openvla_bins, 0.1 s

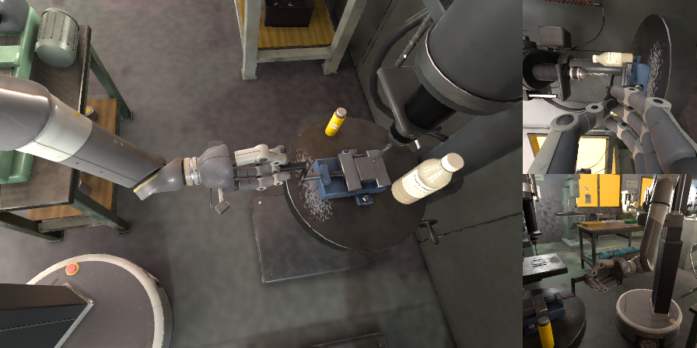R 41 -27 625, 98 -11 14, -9 39 92, 0, tips 0 -10 175, 30 9 178, 0 12 178, -30 3 175. Camera 1465, 8 -39 -92

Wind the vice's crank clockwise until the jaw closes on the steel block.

129 136 125 161 125 133 0 128 128 128 128 128 128 128 128 128 128 128 128
